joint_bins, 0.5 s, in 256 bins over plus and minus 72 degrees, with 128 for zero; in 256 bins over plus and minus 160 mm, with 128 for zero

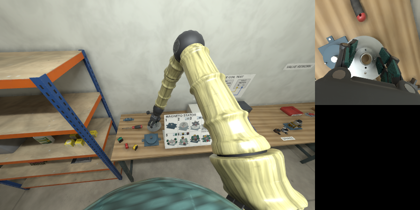R joints 117 1 10 103 37 -3 102, 749 -100 101, 20 20 -96, 68 -73 -1, 61. Torso joints 841. Base. Camera 132 -17 877, 73 -15 -66, -21 -98 0

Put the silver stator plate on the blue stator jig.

125 132 152 152 152 197 186 117 129 128 128 128
